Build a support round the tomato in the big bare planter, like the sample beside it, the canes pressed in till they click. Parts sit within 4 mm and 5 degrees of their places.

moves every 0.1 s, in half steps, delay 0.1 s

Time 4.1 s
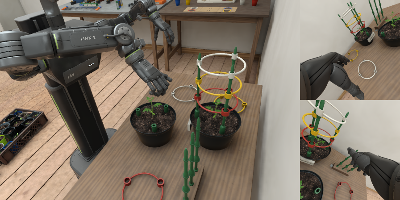C539 R491599386500600500577500437000t554580567i519567588m504571593r489566589l474558577e403547370 L504606509500600500423500564080t513510603i518411604m503410605r489410602l476412586e447596578

hold
hold
hold
hold
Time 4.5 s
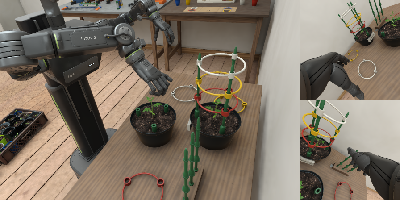C539 R491599386500600500577500437000t554580567i519567588m504571593r489566589l474558577e403547370 L504606509500600500423500564080t513510603i518411604m503410605r489410602l476412586e447596578

R499502475504502495500i500490495m500489494r501490494l501492495
R499508446508502488500i500489494m500487493r501489494l501491494
R497512410515504477500i500490494m500488493r501489493l501492494
R493516388519506470500i500498498m500497498r500497498l500498499
R493518381523508465500t499500500i500498498m500497498r500497498l500498499e430550438
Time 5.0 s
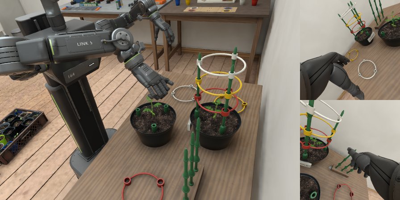C539 R492601379506600504577498436000t554580567i519557582m504559587r490555583l475549571e399550366 L504606509500600500423500564080t513510603i518411604m503410605r489410602l476412586e447596578

R492520383525508464500t500500501l500499499e433554445
R493518394526508462500e437556453
R493518400526508460500l500499499e443558459
R495520409526510460500
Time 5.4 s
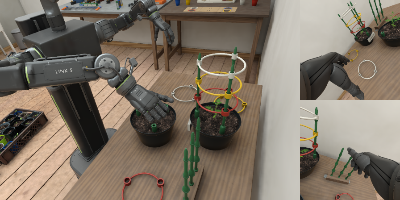C539 R492604359527595518573492432000t554580567i519555581m504556585r490553581l475548570e388559356 L504606509500600500423500564080t513510603i518411604m503410605r489410602l476412586e447596578

R498520414526510462500t500500499
R499520423526510462500
R500520427526512462500
R501520432528512462500
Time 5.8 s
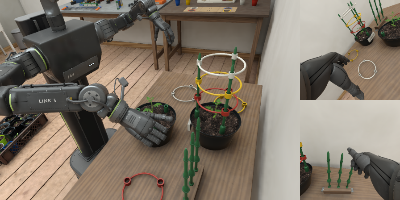C539 R492607345548582530566488426000t554581567i519555581m504556585r490552581l475547570e380569351 L504606509500600500423500564080t513510603i518411604m503410605r489410602l476412586e447596578

R502520436528512462500
R505520439528514462500
R508522444526514462500
R509522448525514464500
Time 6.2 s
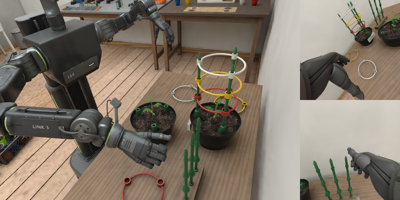C539 R494610333567564538558486420000t554580567i519555581m504556585r490552581l475547570e377578349 L504606509500600500423500564080t513510603i518411604m503410605r489410602l476412586e447596578

R510522451525514464500
R511522453527514464500
R515522456528516462500
R517522461528516462500
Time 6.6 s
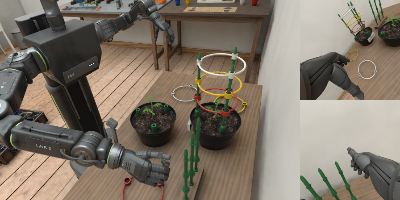C539 R496613325582541540548488413000t554580567i519555581m504556585r490552581l475547570e379586349 L504606509500600500423500564080t513510603i518411604m503410605r489410602l476412586e447596578

R518522466526516462500
R521522471525516464500
R526522476525518464500
R530522484525518464500
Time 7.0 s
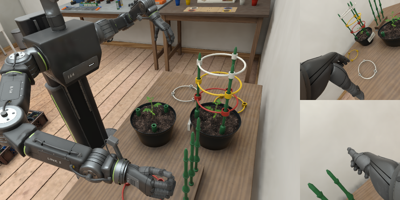C539 R500616319592516537538493408000t554580567i519555581m504556585r490552581l475547570e384595351 L504606509500600500423500564080t513510603i518411604m503410605r489410602l476412586e447596578

R535520494525518464500
R539518509522516467500
R541514522519516470500
R537510530515512477500
